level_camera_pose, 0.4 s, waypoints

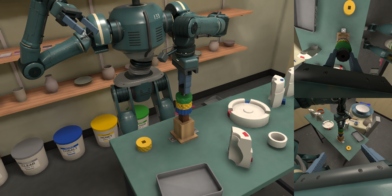R -224 163 795, 72 63 -29, -18 -24 -95, 110. L 102 365 689, 0 100 0, -27 0 96, 37. Base. Camera 580, -4 50 87, 100 8 0
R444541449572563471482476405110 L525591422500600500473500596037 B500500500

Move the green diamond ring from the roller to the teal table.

R448545447571564470480478405078 L527586423500600497473502596031
